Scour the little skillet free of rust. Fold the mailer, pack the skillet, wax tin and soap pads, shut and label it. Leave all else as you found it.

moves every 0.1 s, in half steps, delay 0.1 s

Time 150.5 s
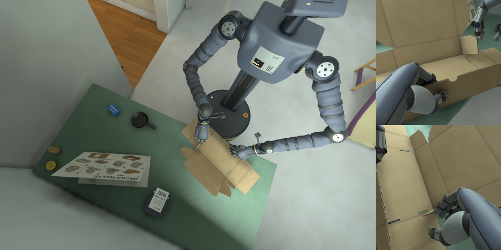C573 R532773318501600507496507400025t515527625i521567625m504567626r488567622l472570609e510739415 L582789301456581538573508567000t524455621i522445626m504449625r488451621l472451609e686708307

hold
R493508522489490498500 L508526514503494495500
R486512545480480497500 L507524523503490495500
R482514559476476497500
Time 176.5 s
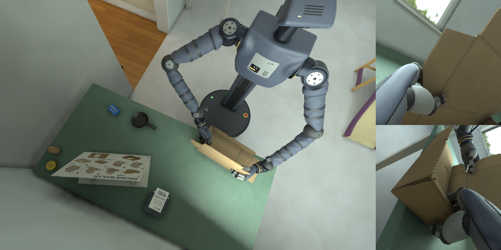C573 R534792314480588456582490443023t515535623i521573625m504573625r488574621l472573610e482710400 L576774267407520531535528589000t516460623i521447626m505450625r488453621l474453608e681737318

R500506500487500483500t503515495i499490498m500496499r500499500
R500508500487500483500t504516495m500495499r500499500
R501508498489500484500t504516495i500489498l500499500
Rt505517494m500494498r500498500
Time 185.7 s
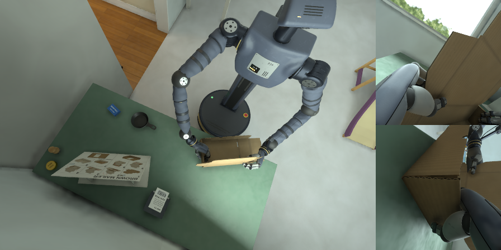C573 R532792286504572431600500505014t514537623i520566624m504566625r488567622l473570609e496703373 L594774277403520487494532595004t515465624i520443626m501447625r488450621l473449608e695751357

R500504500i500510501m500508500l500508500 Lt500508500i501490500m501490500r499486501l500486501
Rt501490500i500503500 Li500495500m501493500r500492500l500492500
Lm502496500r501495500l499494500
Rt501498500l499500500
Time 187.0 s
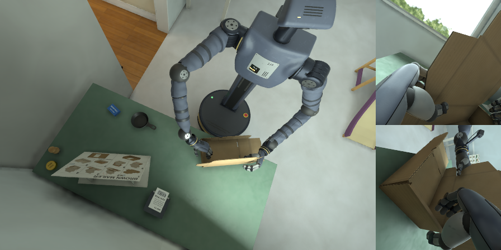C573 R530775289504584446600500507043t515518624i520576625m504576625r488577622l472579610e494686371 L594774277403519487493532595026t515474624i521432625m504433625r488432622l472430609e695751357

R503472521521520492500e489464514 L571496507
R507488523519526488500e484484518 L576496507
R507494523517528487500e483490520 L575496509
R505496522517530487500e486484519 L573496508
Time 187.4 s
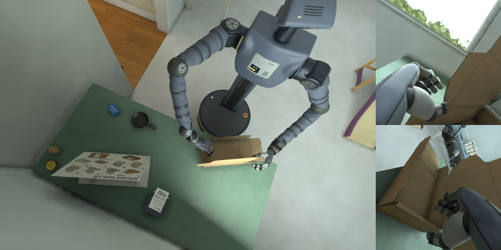C573 R531770295503591459599493490043t515518624i520576625m504576625r488577622l472579610e492679373 L610772279403520487494532595026t515474624i521432625m504433625r488432622l472430609e705744358

R506494520517530487500e490482513 L560494509497504498500
R507496523517530487500 L543494510490506494500
R507496523517530487500 L526496511482510487500
R507496523517530487500 L509496515476512482500
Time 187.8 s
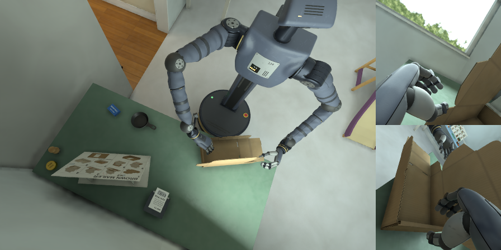C573 R533768300504596471593486467043t515518624i520576625m504576625r488577622l472579610e489676377 L621771281403523489498536593026t515474624i521432625m504433625r488432622l472430609e714734358

R507496523517530487500 L499492516474514481500
R506498525517530487500 L499492516474516481500
R507496523517528487500 L501494517473516479500
R505496522517528487500 L499494516473514479500
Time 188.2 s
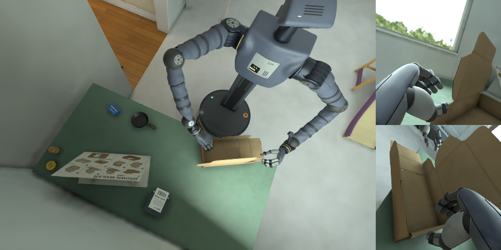C573 R534767306508598483582484445043t515518624i520576625m504576625r488577622l472579610e488672379 L622769285407535494514553584026t515474624i521432625m504433625r488432622l472430609e718728355

R505496522517530487500 L499492516472514480500
R506496525517530487500 L499492516472516480500
R506498525516530489500 L499492516474516481500
R505498522517530487500 L498492518474514481500
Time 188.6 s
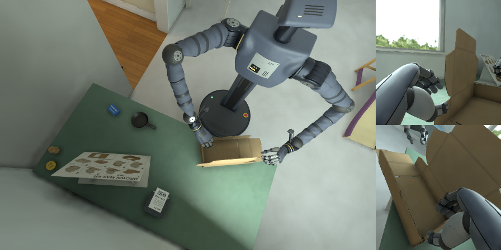C573 R536766311515599493565485426043t515518624i520576625m504576625r488577622l472579610e487668381 L622768289413548495532565569026t515474624i521432625m504433625r488432622l472430609e721723352

R509502515517528487500 L498494518473514479500
R516510508517528487500 L498494518473516479500
R522518502519530488500 L499494516474516481500
R523522498519530488500 L499494516474514481500
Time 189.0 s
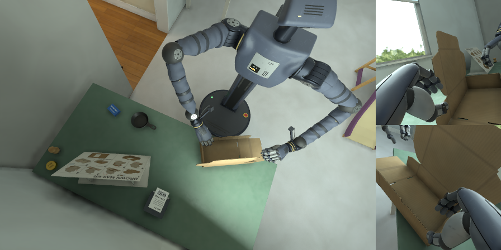C573 R539767315523597502546491412043t515518624i520576625m504576625r488577622l472579610e487666382 L622766292420560493549571550026t515474624i521432625m504433625r488432622l472430609e724716349

R524522496517528487500 L498494518473514479500
R524520496515530488500 L498492518473516479500
R523522498516530489500 L498492518474516481500
R523522498517530487500 L498494518474514481500
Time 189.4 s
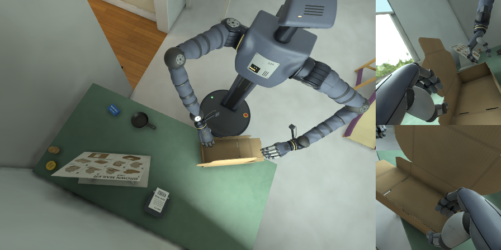C573 R544771314534594508524500403043t515518624i520576625m504576625r488577622l472579610e489669378 L622765296430570489565570529026t515474624i521432625m504433625r488432622l472430609e726709346

R518516497512522491500 L499498513481510486500
L499500506
R503504499501502498500 L499502502498502499500
R500502500
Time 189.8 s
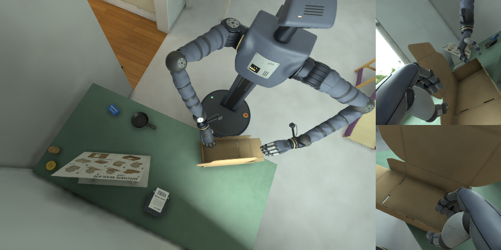C573 R548773314539591511512507401043t515518624i520576625m504576625r488577622l472579610e491672376 L622764298435574485572567518026t515474624i521432625m504433625r488432622l472430609e727704345

hold
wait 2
R501500503 L501502498
hold
R499500502
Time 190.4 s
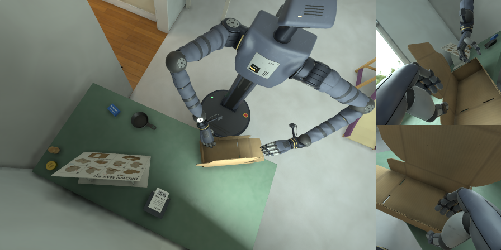C573 R548773314540591511512507401043t515518624i520576625m504576625r488577622l472579610e490672376 L622764298435574485572567517026t515474624i521432625m504433625r488432622l472430609e727704344

hold
hold
R505526503t500505500i501496500m500496500r500495500l500496500
R511550505
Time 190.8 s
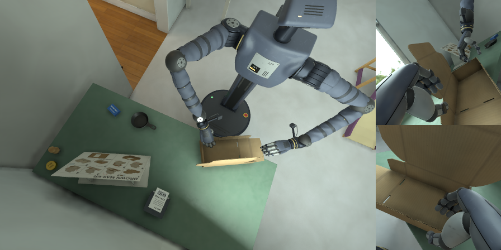C573 R548773314540591511512507401043t515518624i520576625m504576625r488577622l472579610e490672376 L623764298435574485572567517026t515474624i521432625m504433625r488432622l472430609e727704344

R513560506i500496500m500496500r499495500l500496500
R511554505t500503500i500496500m500496500r499494500l500496500
R507534504t500503500m500496500r500494500l500496500 L500502500
Rt500503500i500496500m500496500r500494500l500495500
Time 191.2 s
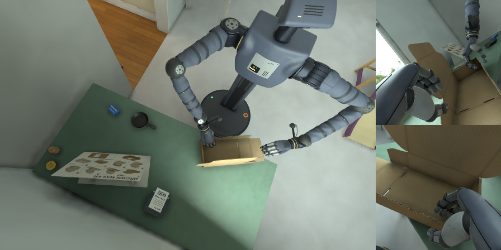C573 R550785315540591511512507401032t515523624i521570625m504570625r487569622l472573610e490683376 L622764298435574485572567517026t515474624i521432625m504433625r488432622l472430609e727704344

Rt500503500i500497500m500496500r500494500l500495500
Rt500503500i500497500m500496500r500494500l500495500
Rt500503500i500497500m500496500r500494500l500495500
Rt500504500i500497500m500496500r500494500l500494500
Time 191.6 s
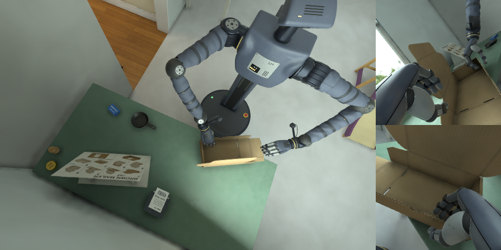C573 R550785315540591511512507401025t516526624i521567625m504565625r487562622l472567610e490685376 L623764298435574485572567517026t515474624i521432625m504433625r488432622l472430609e727704344

Rt499504500i500497500m500496500r500494500l500494500
Rt499504500i500497500m500496500r500494500l500494500
Rt500504500i500497500m500496500r500494500l500494500
Rt500504500i500497500m500496500l500494500
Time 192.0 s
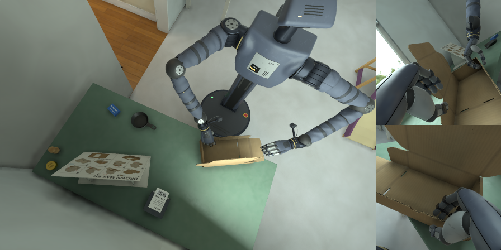C573 R550785315540591511512507401016t515531624i521563625m504560625r487555622l472560610e490685376 L623764298435574485572567517026t515474624i521432625m504433625r488432622l472430609e727704344

Rt500504500i500496500m500496500l500494500
R500504500t500504500m500495500r500499499
R500510500t500504500i500496500m500495500
R500516500t500505500i500496500m500495500
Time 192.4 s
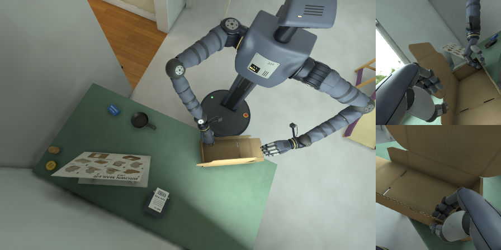C573 R550785315540591511512507401007t515535624i521559625m504555625r487552622l472554610e490685376 L623764298435574485572567517026t515474624i521432625m504433625r488432622l472430609e727704344

R500518500t500499500i500496500m500496500
R500518500i500496500m499500500
R500514500i500496501
Ri500496500m500501500
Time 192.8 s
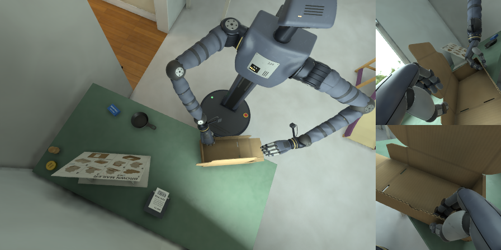C573 R550788315540591511512507401003t515535625i521554625m504552625r487552621l472553610e490688376 L623764298435574485572567517026t515474624i521432625m504433625r488432622l472430609e727704344

R500502500t501515495i499495497m501495498r501499500
Rt502524491i499490494m501492497r501498499
Rt502520493i499494496m500494497l500496500
Rt502520492i500491496m500493497r500497499
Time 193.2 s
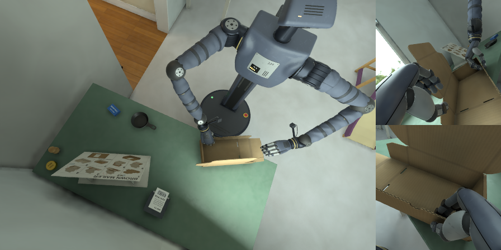C573 R551789315540591511512507401000t515538624i521551624m504552625r488552621l472553610e490689376 L623764298435574485572567517026t515474624i521432625m504433625r488432622l472430609e727704344

Rt503524490i499489495m501492496r500497498 L494502499
R500510500t503527488i499487494m501490495r500496498l501498499 L460498496e487528490
R499518502t504532484i499484492m501489494r501496498 L425494491e477550481
R499522502t505535481i500482491m500488494 L428482472e472536466
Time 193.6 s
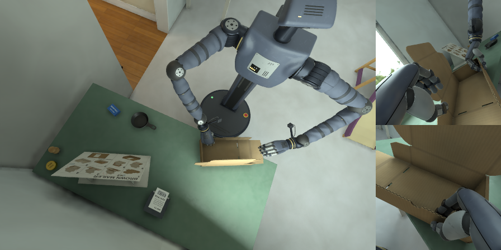C573 R551789315540591511512506401000t515539624i519551624m504551625r487551621l473549609e490689376 L617763298435574485572567517026t515474624i521432625m504433625r488432622l472430609e726706344

R499528502l500499500 L451476453e476506455
R498530503i501483492m501490495r500498499 L482486446e482494461
R498528503 L505500447500500500500e491492476
L539524468e506488501
